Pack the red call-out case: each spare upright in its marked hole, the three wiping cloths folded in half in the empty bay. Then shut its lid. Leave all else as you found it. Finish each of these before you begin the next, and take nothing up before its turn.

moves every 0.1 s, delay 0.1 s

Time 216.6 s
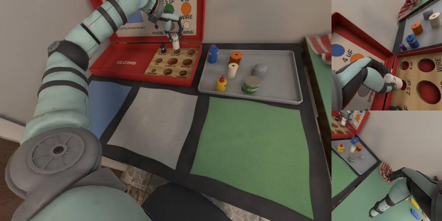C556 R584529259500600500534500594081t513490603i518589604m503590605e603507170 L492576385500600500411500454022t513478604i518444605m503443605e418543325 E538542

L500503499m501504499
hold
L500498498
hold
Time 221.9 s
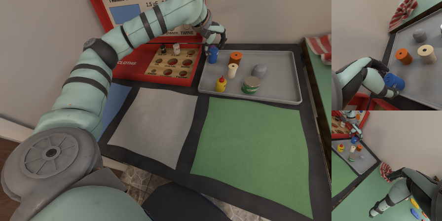C555 R584530259500600500534500594081t513490603i518589604m503590605e603507170 L528584364500600500411500454050t513492605i518430605m504430605e438548330 E538542

hold
hold
Lt500495500i500505500m500505500
hold
Lt500495500i500505500m500505500
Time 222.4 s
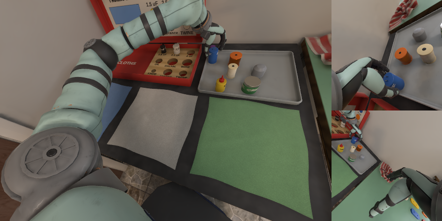C555 R584530259500600500534500594081t513490603i518589604m503590605e603507170 L528584364500600500411500454045t513490605i518432606m504432605e437548330 E538542

Lt500496500i500505500m500505500
Lt500496500i500505500m500505500
Lt500496500i500505500m500505500
Lt500496500i500506500m500505500
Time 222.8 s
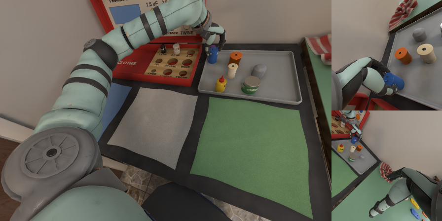C555 R584530259500600500534500594081t513490603i518589604m503590605e603507170 L528584364500600500411500454034t513485605i518438606m504438605e437548330 E538542

Lt500495500i500506500m500505500
Lt500499500i500502500m500501500
Lt500492499i500504499m500502499
Lt501485496i499508497m500503498
Lt501482496i499510497m500505498
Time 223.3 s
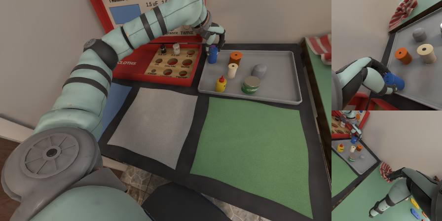C555 R584530259500600500534500594081t513490603i518589604m503590605e603507170 L528584364500600500411500454030t513484605i518441606m504441605e437548330 E538542

hold
Lt501483496i500512497m500507498
hold
hold
L499494499
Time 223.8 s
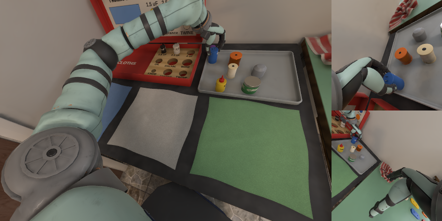C555 R584530259500600500534500594081t513490603i518589604m503590605e603507170 L528584364500600500411500454028t513482604i518442605m503441605e437548330 E538542

L499488499
L500480499
L499474499
L495470501
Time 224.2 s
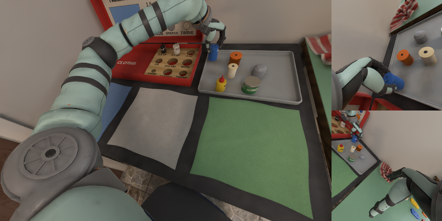C555 R584530259500600500534500594081t513490603i518589604m503590605e603507170 L528580364500600500411500454028t513482604i518442605m503441605e438546330 E538542

L491470505
L483478512
L476488517
L472495519
